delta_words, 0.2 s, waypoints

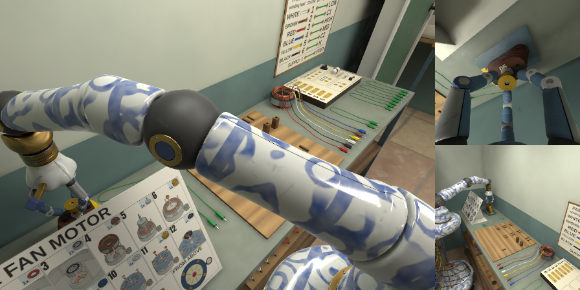R -342 484 348, 0 100 -1, -95 0 32, 39, tips 0 -27 147, 24 14 147, -24 14 147. Base. Camera 632, 0 65 76, 100 0 0

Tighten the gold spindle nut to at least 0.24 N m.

R up 1 ccw 26 tipleft 1t500501500i500499500m500500500 B500500500
